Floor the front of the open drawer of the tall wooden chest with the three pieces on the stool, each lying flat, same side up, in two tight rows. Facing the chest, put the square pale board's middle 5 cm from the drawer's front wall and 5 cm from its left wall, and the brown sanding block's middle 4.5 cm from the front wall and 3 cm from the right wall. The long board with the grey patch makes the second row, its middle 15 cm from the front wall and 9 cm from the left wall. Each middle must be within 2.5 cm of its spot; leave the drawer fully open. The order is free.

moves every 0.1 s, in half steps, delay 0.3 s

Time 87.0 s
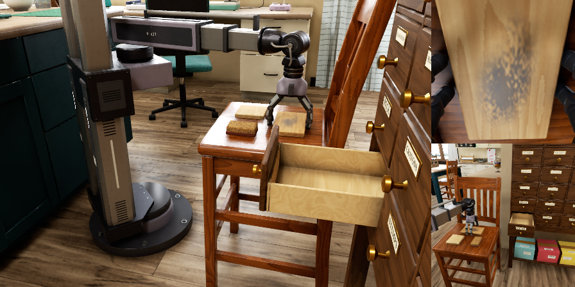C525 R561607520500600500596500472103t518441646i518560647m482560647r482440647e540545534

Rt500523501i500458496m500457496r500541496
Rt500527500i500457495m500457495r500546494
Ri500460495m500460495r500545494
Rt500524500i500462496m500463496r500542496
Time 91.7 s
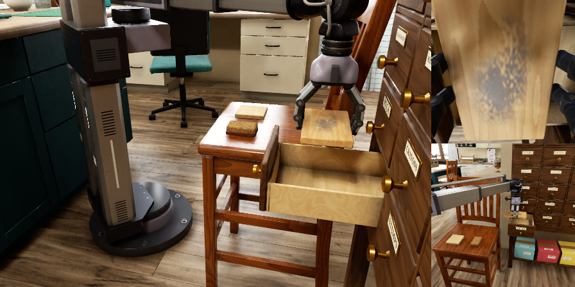C525 R562572430500600500596500472094t518443648i518554647m482554647r482444647e546511450

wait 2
R500504500
R500518500e500518500
R500536500e499534498
R500546500e498544501
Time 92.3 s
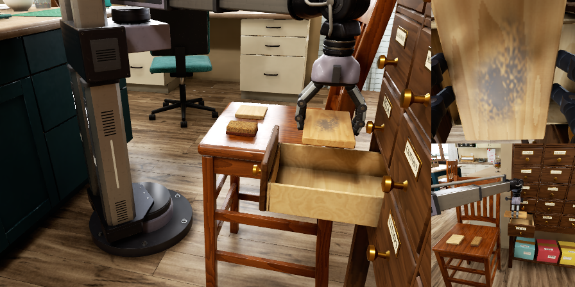C525 R562572429500600500596500472094t518443648i518554647m482554647r482444647e547511449

R500550500e500546500
R500544500e500544500
R500530500e500530500
hold
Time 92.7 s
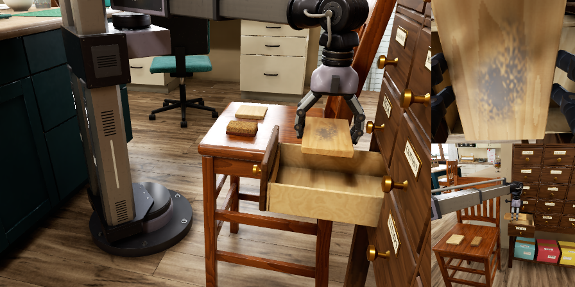C525 R562578429500600500596500472094t518443648i518554647m482554647r482444647e547517449

hold
hold
hold
R494500485
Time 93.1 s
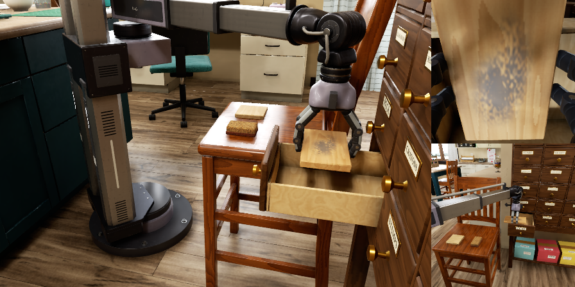C525 R562585429500600500596500472094t518443648i518554647m482554647r482444647e547524449

R489500467
R487500450
R486500444
R486500453
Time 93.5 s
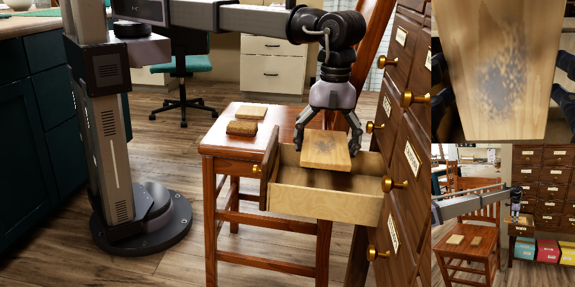C525 R562585428500600500596500472094t518443648i518554647m482554647r482444647e547523448

R490500469
R494500485
hold
hold
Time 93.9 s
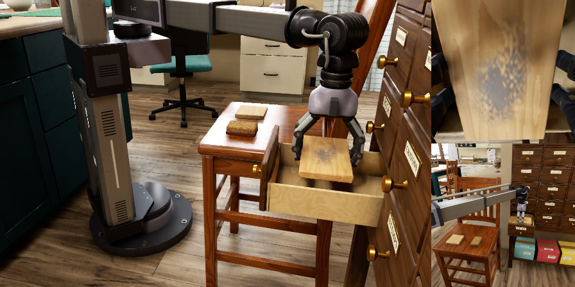C525 R559585418500600500596500472094t518443648i518554647m482554647r482444647e545523438

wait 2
R500502500
R500504500
R500506500
R500506500
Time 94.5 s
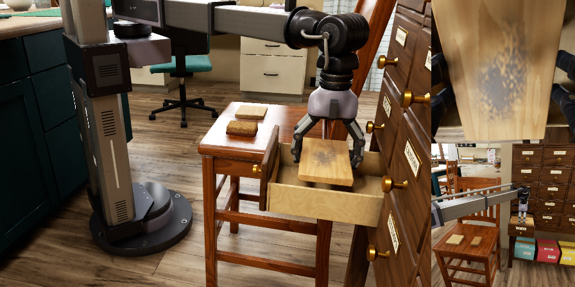C525 R558585416500600500596500472094t518443648i518554647m482554647r482444647e544523437

R500508500
R500508500
R500508500
R500508500
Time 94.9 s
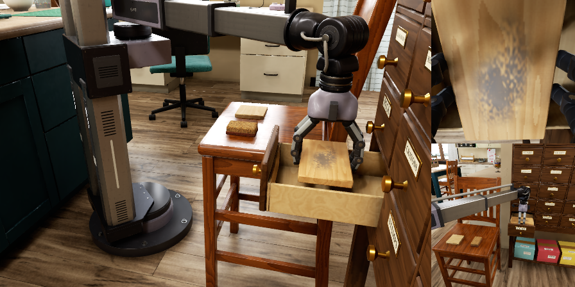C525 R558586416500600500596500472094t518443648i518554647m482554647r482444647e544524437

R500506500
R500504500
hold
hold
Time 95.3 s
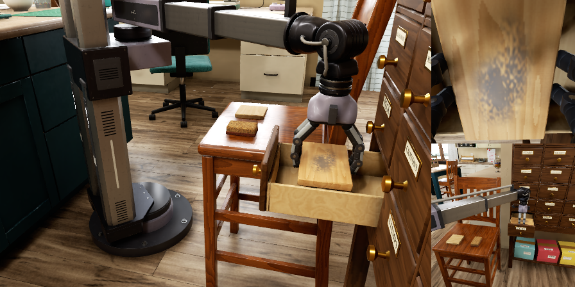C525 R558588416500600500596500472094t518443648i518554647m482554647r482444647e544526436

hold
R500502500
R500514500e500514500
R500530500e500530500
R500546500e500540500
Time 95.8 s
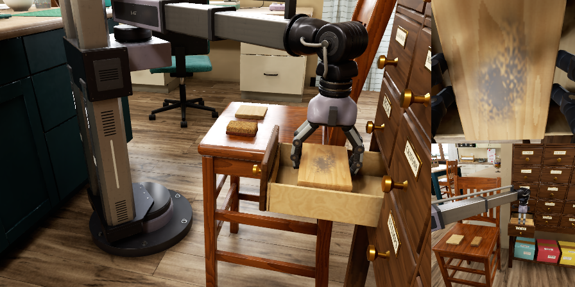C525 R558588416500600500596500472094t518443648i518554647m482554647r482444647e544527436

R500552500e500544500
R500550500e500546500
R500542500e500544500
R500524500e500524500
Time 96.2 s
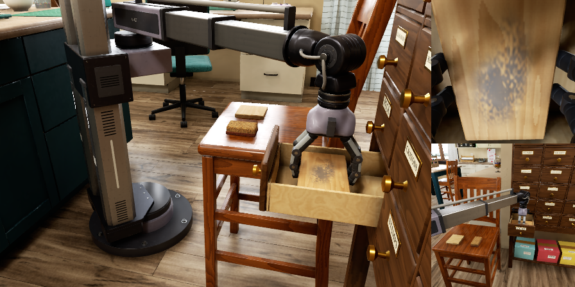C525 R558595416500600500596500472094t518443648i518554647m482554647r482444647e544532436

hold
hold
hold
hold
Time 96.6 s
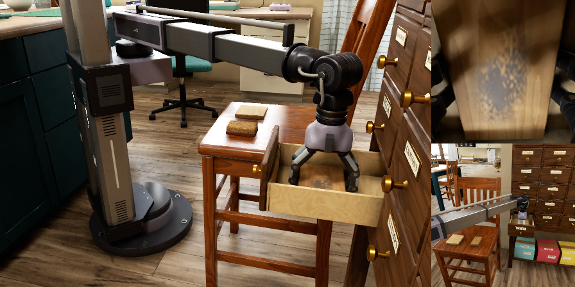C525 R558602416500600500596500472094t518443648i518554647m482554647r482444647e544541436

R498500501t500507501i500484501m500484501r500520501
Rt500502500i500496500m500496500r500505500
R498500501t500499500i500501500m500501500r500499500
Rt500499500i500501500m500501500r500499500
Rt500498500i500502500m500502500r500498500
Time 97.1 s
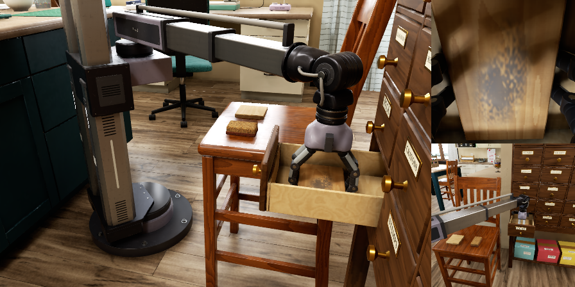C525 R558602416500600500596500472095t518443648i518554647m482554647r482444647e544541436

Rt500498500i500502500m500502500r500498500
Rt500498500i500502500m500502500
R500494500i500502500m500502500e499494498
R500484500t500500499i500502500m500502500e499484498
R500480500e499480498
R500488500
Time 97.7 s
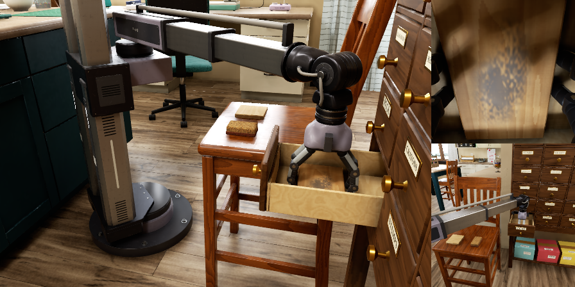C525 R558602416500600500596500472102t518439648i518557647m482558647r482440647e544541437

Ri500501500
hold
hold
R492498502496500484500
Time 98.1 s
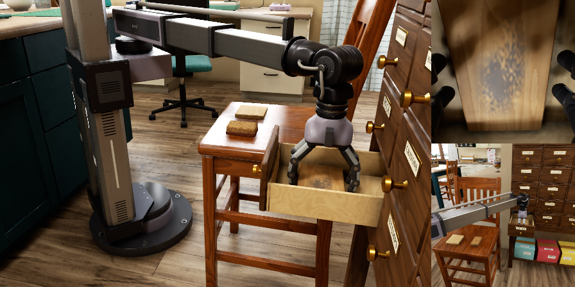C525 R558599416500600500596500472103t518439647i518559647m482559647r482440647e544537437

R485494506493498470500t500504500i500499499m500499499r500503500
R477492508492498472500t500509500i500493499m500493499r500508500
R479494507495500482500t500507500i500499500m500499500r500501500
R487498505t500507500i500489501m500489501r500512501
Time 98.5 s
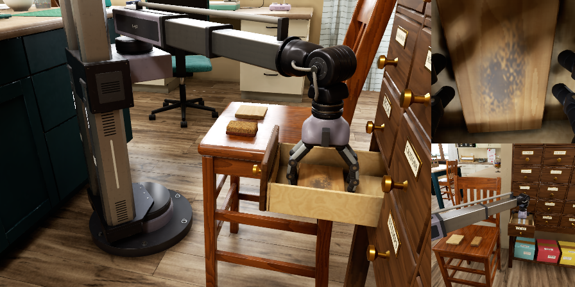C525 R557599416507600498596492472103t518440647i518559647m482559647r482440647e541538437

R496500502499500498500t500497500i500497500m500497500r500502500
Rt500499500i500496500m500496500r500504500
Rt500501500i500498500m500498500r500502500
Rt500504500i500498500m500498500r500502500
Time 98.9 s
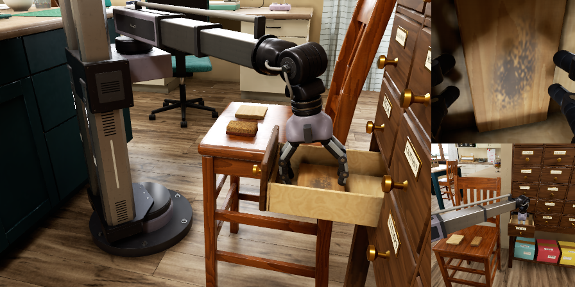C525 R554598417518598495594481473088t518449647i518552647m482552647r482448647e529537442

Rt500504500
R500506500t500510500i500485499m500485499r500515499
R500512500t500501500i500499500m500499500r500501500e498512501
R500514500t500499500i500502500m500502500r500498500e498514501
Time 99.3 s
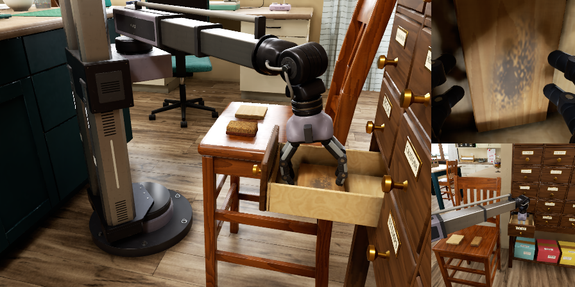C525 R554598417518598495595481474084t518449647i518550647m482550647r482450647e530537442

R500506500r500493500
hold
Rr500499500
hold
